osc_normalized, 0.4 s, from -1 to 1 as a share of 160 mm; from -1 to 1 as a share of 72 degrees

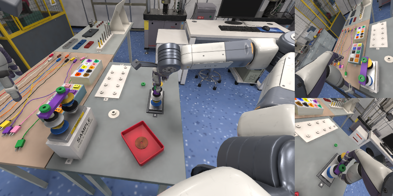R 479 -362 138, -1 0 -100, 85 -53 -1, 30, tips 15 25 124, 24 69 126, 6 69 125, -10 40 66, -21 39 59. L 524 63 328, 0 0 -100, -100 0 0, 96, tips 15 12 123, 21 -106 124, 4 -106 125, -13 -107 122, -28 -104 102. Base. Head -36 45. Camera 116 -48 538, 58 -42 -70, -58 -81 0

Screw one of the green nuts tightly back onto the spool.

[0.001, -0.006, -0.002, -0.003, -0.008, 0.310, 0.39, 0.000, 0.000, 0.000, 0.000, 0.000, 0.000, 0.000, 0.000, 0.000, 0.000, 0.000, 0.000, 0.000, 0.000, 0.000, 0.000, 0.000, 0.000, 0.000, 0.000, 0.000, -1.00, 0.000, 0.000, 0.000, 0.000, 0.000, 0.000, 0.000, 0.000, 0.000, 0.000, 0.000, 0.000, 0.000, 0.000, 0.000, 0.000, 0.000, 0.000, 0.000, 0.000]
